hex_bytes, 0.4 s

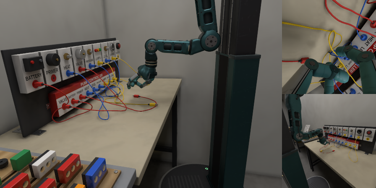R -56 281 1018, -66 71 26, -66 -70 26, 34, tips 0 27 114, 21 12 152, -21 12 152. Base. Camera 372, -1 30 95, 100 5 0

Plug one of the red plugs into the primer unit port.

4137E28C67FA78987EC63800800800800800800800800800800800800
